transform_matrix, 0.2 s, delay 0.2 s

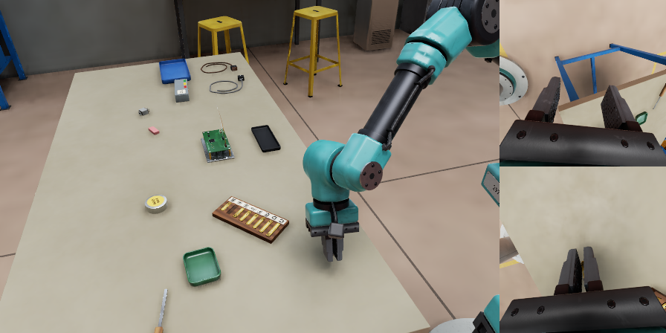R 657 115 53, -3 32 -95, 100 8 -1, 8. L 518 428 154, 32 14 -94, 95 -11 30, 59. Camera 806 685 668, 1 -82 -57, -100 2 -5
right matrix: -0.078 0.996 -0.034 0.657 0.943 0.084 0.321 0.115 0.323 -0.007 -0.947 0.053; gripper: 0.008
left matrix: 0.061 0.947 0.316 0.518 0.985 -0.109 0.136 0.428 0.164 0.303 -0.939 0.154; gripper: 0.059

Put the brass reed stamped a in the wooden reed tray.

right matrix: 0.114 0.993 0.029 0.725 0.939 -0.117 0.325 0.062 0.326 -0.010 -0.945 0.065; gripper: 0.000
